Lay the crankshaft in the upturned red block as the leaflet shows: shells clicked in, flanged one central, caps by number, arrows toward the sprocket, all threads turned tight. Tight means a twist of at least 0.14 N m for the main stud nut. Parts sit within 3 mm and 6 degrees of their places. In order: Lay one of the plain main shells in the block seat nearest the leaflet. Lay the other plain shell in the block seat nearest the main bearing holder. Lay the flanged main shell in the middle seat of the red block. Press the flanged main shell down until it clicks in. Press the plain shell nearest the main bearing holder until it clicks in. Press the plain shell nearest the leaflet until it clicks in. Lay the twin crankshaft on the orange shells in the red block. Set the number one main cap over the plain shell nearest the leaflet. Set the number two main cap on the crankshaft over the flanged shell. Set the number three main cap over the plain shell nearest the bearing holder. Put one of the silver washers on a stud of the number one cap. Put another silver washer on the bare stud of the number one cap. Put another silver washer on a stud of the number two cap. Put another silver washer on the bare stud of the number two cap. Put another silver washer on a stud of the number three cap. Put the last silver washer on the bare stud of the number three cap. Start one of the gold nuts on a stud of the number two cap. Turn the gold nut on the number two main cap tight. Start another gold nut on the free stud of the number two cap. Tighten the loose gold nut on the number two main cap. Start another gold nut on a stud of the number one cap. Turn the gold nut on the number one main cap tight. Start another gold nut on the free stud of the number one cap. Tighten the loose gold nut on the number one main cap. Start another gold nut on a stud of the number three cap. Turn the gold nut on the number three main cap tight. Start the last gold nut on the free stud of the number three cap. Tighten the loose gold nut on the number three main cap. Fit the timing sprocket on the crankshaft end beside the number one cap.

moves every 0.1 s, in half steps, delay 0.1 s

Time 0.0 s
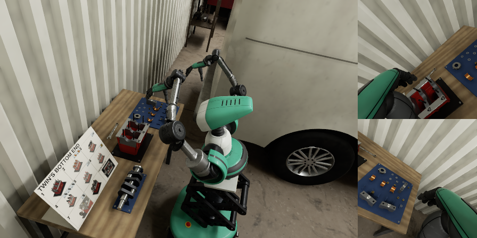C539 R556690603500600500406500534096t515488623i521606624m504606625r487607622l472604602e638701590 L496688521500600501594501466096t515512623i521394624m504394625r487393622l472396602e516670431

hold
R502492500 L502492500e493504504
R504478499500500502500e499488504 L506476499500500502500e483508513
R505462497e501472506 L506460499e482502517
R505450497e506452500 L505450497e488492519
R504442499e511436493 L503444497e495486522
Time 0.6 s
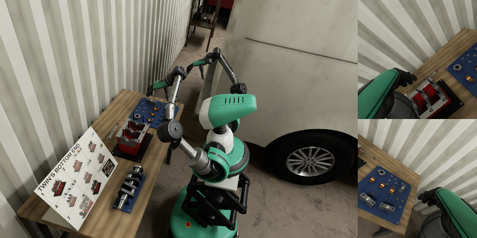C539 R557683603499600501406499534096t515488623i521606624m504606625r487607622l472604602e638697591 L497682521499600501594502466096t515512623i521394624m504394625r487393622l472396602e514671434

R502450500e511440493 L500450500e499486519
R498458500e509448496 L498460500e500482516
R496462501e510452498 L498464500e501482512
R498460500e509450496 L499462502e502482514
R498462500e507450496 L498464500e502486518
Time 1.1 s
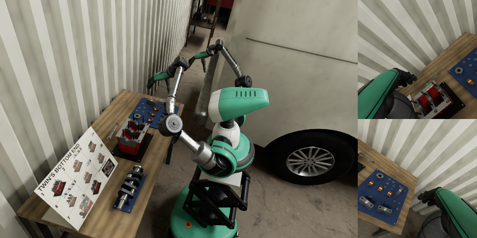C539 R557671603499600500406499534096t515488623i521606624m504606625r487607622l472604602e641681589 L497670520499600501594501466096t515512623i521394624m504394625r487393622l472396602e513666438

R496472501500500500500e504460501 L496474501e500496516
R494486501e501478506 L494488501e496508517
R494498501500500500500e499494504 L494500501500500498500e495514514
Re498502500
hold
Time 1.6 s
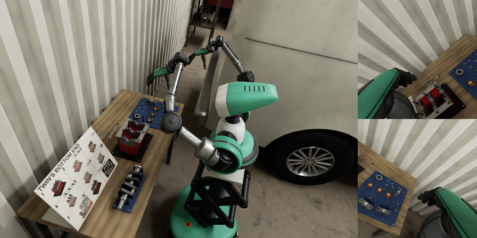C539 R556666603500600500406500534096t515488623i521606624m504606625r487607622l472604602e642672589 L496665521500600501594500466096t515512623i521394624m504394625r487393622l472396602e513666443

L502494500
hold
E490509
E468531
E443555
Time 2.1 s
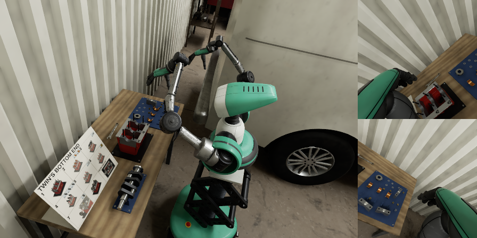C539 R556666603500600500406499534096t515488623i521606624m504606625r487607622l472604602e642673589 L496664521500600501594500466096t515512623i521394624m504394625r487393622l472396602e513666443

E432567
E443556
R502498499
hold
hold
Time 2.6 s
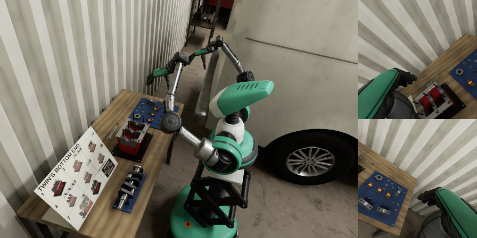C539 R556666603500600500406499534096t515488623i521606624m504606625r487607622l472604602e642673589 L496664521500600501594500466096t515512623i521394624m504394625r487393622l472396602e513666443

hold
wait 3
B502500501
B508501504
B516502508
B523504512
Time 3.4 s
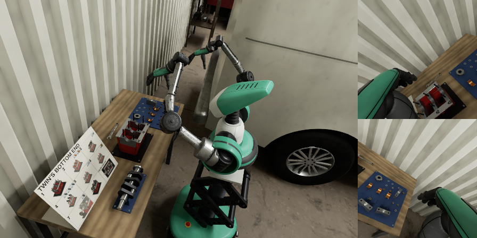C539 R555665603499600500406499533096t515488623i521606624m504606625r487607622l472604602e640673589 L496664521500600501594501467096t515512623i521394624m504394625r487393622l472396602e512666443

B529505515
L493502500 B534505517
B536505518
B535505517
B532505516
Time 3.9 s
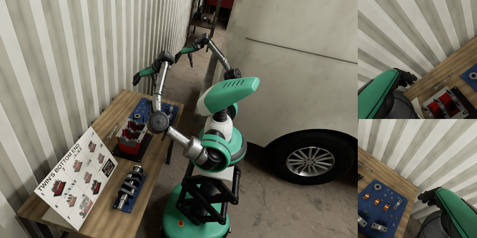C539 R533666603500600500404499528096t515488623i521606624m504606625r487607622l472604602e617673594 L477664517500600501596500472096t515512623i521394624m504394625r487393622l472396602e497666440

B528504514
B522503511
B514502508
B506501504
hold
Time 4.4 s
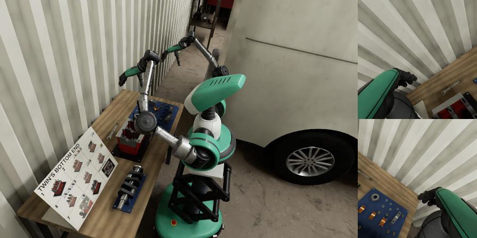C539 R509666602500600500403500523096t515488623i521606624m504606625r487607622l472604602e598673597 L459665513500600501597500477096t515512623i521394624m504394625r487393622l472396602e485666438

hold
hold
hold
hold
hold
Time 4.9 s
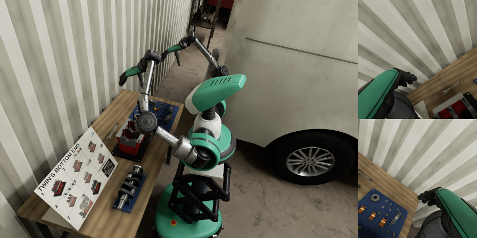C539 R510666602499600500403499523096t515488623i521606624m504606625r487607622l472604602e597673597 L459664513500600501597500477096t515512623i521394624m504394625r487393622l472396602e485666438

hold
hold
hold
hold
Ri499500500m500493500r500499500
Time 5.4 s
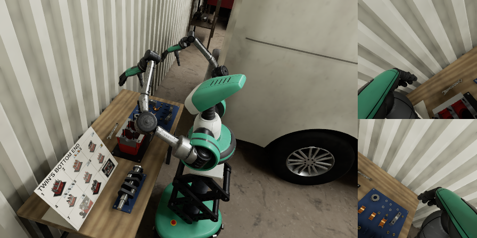C539 R510665602499600500403499523096t515488623i521606624m504606625r487607622l472604602e597673597 L459664513500600501597500477096t515512623i521394624m504394625r487393622l472396602e485666438

Ri497500500m500467494r500480501l501492504
Ri495500500m501444473r501448487l503463506
Ri495500500m502449457r502437457l507439486
Rm501472460r502457447l506446460
Rm501492478r502485460l505472455
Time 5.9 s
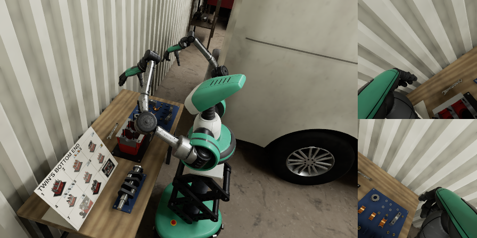C539 R510666602499600500403499523075t515488623i517605624m505552601r488555608l474566608e597673597 L459664513500600501597500477096t515512623i521394624m504394625r487393622l472396602e485666438

Rm501498493r501499486l501496473
Rm500499494r500500498l500500491
Rr500500498
Rm500500497r500501497l500500498
Rr500500498 Lm500501500
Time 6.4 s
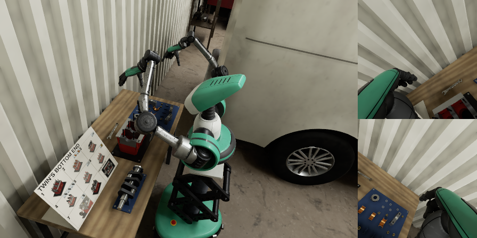C539 R510666602499600500403499523072t515488623i515605624m506544576r490540569l479539563e597673597 L459664513500600501597500477096t515512623i521394624m504394625r487393622l472396602e485666438

Rr500500499l500500498 Li498500500m500515500r500508501l500502501
Rr500500499l500500498 Li496500500m500547485r500538496l502520507
Li495500500m501555465r502563471l505552498
Lm502542453r502554450l507562471
Li498500500m502518464r502527451l505542452
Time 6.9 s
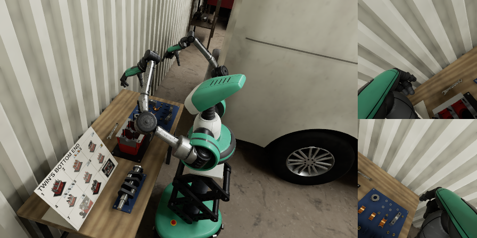C539 R510666602499600500403499523072t515488623i515605624m506544574r490540566l478539560e597673597 L459664513500600501597500477086t515512623i518395624m504427619r487418621l473408607e485666438

Lr501505472
Lm501502494l500500484
Ll501500498
Lr500500499l501500498
Ll500499497
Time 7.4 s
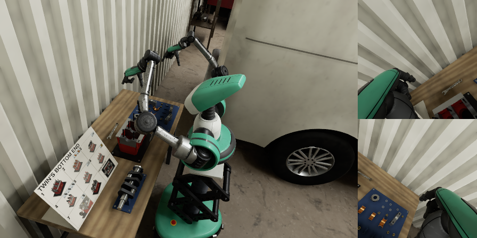C539 R510666602499600500403499523072t515488623i515605624m506544574r490540566l478539560e597673597 L459664513500600501597500477072t515512623i516394624m507457574r490460567l479462563e485666438

hold
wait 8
R500496500i500498501 L501500497
R500484500t500506502i500488502 L500510482t500494501i500505501e494502474
R498476496500498500500t500511501i500483499 L502520462502500499500t500489501i500511501e490502445
R491496486503486501500t500511501i500486497 L503532437504500500500t500489501i500511501e487508411
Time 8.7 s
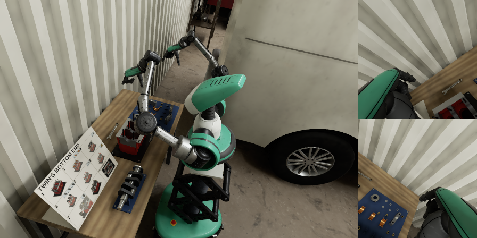C539 R510664602499600500403499523069t515489623i515602625m506544574r490540566l478539560e597671596 L459665512500600501597500477070t515511623i516396624m507457574r490460566l478461560e485666436

R485524478506474504500t500511500i500490490 L503544417506500499500t500487500i500512500e493506386
R480558476506466504500t500509496i501490484 L503556403505500497500t500487500i500514500e507504364
R476580474506462504500t500511489i501489486 L504562396505500496500t500487500i500513500e520510360
R475588470506460504500t500512483i501490492 L504562396505500496500t500487500i500513500e523534372
R474588468509460505500t500509486i500497498 L504560396505500497500t500493500i500507500r500500499e529550383
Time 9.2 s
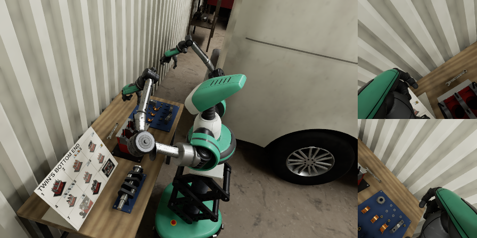C539 R506671598497600504400497503041t515505623i516580612m506544574r490540566l478539560e592684601 L460677492500600505597501477042t515493624i516415625m507457574r490460566l478461560e485669404

R475590470509460505500t501511492i501495500 L503562395505502497500t500501500i500501500e541556386
R477590469508458503500t499501500i500497499e473592486 L506562391505502497500t500498500i500502500e559556386
R478592468508458503500t501509499i502488497m500500497r500500498l501501498e493574481 L508564390505500497500t500497500e573560393
R477588471509458505500t501502499i500499500m500500499r500500501l501500500 L507560393505500497500e590552400
R477594471508458503500t501500498m500500501r500500501 L505564394505500497500t500490499i500509499m500500499
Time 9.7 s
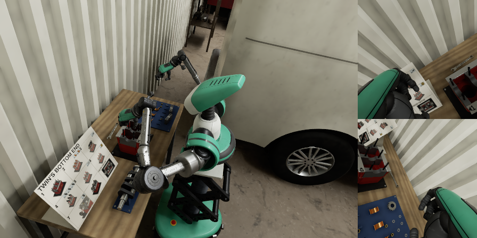C539 R499696590490599509407494464023t516519608i517571607m506544574r490540566l478539560e578715600 L461694464501599511597501476029t515485624i516424625m507457574r490460566l478461559e499684372

R476594472506458504500t500500499i499504502m500500502r500500501l500500501 L504564392505500497500t501476494i502524494m500500497r500499498l501500498
R476592472506460504500t500501500i500502501 L504562392505500497500t500497500i500502500m499500500r500500501l501500500
R476590472507460506500 L505562394505500497500t500507501i499491501m500500501r500500501
R476590472507458506500 L505564394505500497500t499514503
R476592472509458505500 L504564392505500497500i499493501e627498482
